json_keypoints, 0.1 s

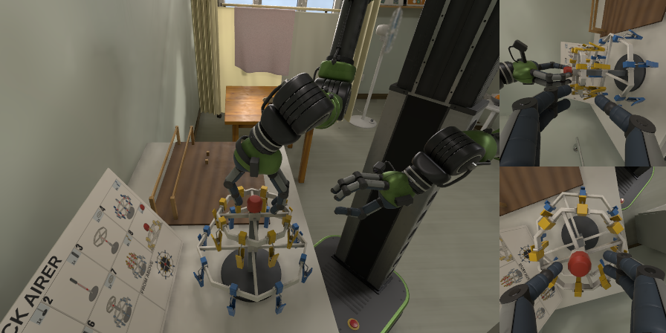R 572 -53 260, -2 1 -100, -64 76 2, 59, tips 0 -39 145, 12 38 147, -12 38 146. L 420 54 252, 78 -57 -27, -22 16 -96, 34, tips 0 26 145, 12 -25 147, -12 -25 147. Base. Camera 869 262 662, -53 -61 -58, -77 64 3
{"right": {"points": [574.7, -54.7, 380.1, 597.8, -83.5, 259.2, 546.6, -22.7, 261.1], "thumb": [0.0, -38.8, 145.3], "index": [11.5, 37.9, 146.8], "middle": [-11.5, 37.7, 146.5]}, "left": {"points": [326.9, 122.1, 284.3, 414.3, 58.3, 225.8, 426.1, 49.6, 278.1], "thumb": [0.0, 26.4, 145.3], "index": [11.5, -24.9, 146.7], "middle": [-11.5, -25.2, 146.5]}, "base": [0.0, 0.0, 0.000]}

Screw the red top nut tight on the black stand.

{"right": {"points": [570.0, -49.9, 384.4, 595.9, -72.7, 262.6, 537.2, -18.2, 266.4], "thumb": [0.0, -38.4, 145.2], "index": [11.5, 38.3, 146.8], "middle": [-11.5, 38.1, 146.5]}, "left": {"points": [326.7, 121.9, 284.3, 414.0, 58.0, 225.7, 425.9, 49.3, 278.3], "thumb": [0.0, 26.1, 145.2], "index": [11.5, -24.9, 147.0], "middle": [-11.5, -24.8, 146.5]}}
